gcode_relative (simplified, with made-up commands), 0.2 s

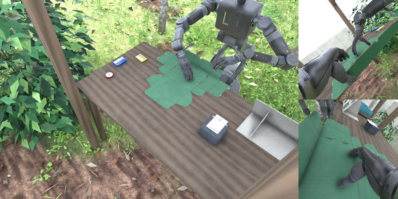R 634 -4 816, -12 10 -99, 39 92 5, 96, tips 15 -13 122, 21 106 124, 4 108 125, -13 107 122, -28 103 103. L 499 151 871, 52 -30 -80, -69 40 -60, 70, tips 13 -3 124, 21 -88 126, 4 -88 125, -12 -89 122, -28 -90 109. Base. Camera 1652 581 1898, -46 -44 -77, -69 73 -1

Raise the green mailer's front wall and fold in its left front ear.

T1 G91 G1 X0.0 Y0.0 Z0.0 A0.0 B0.0 C0.0 S89.5
T1 M100 (thumb) -1.6 -0.2 -0.2
T2 G91 G1 X0.4 Y0.7 Z-0.3 A0.3 B0.2 C0.1 S68.0
